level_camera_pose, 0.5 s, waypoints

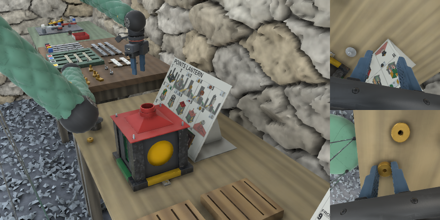R -432 642 1318, 0 100 0, 74 0 67, 23. L -131 428 1300, -1 100 0, 56 0 83, 45. Camera 660, -2 43 90, 100 4 0
R392660579500600500574500567023 L467607575499600500556500583045

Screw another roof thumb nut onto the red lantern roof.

R393653578500600500575500566000
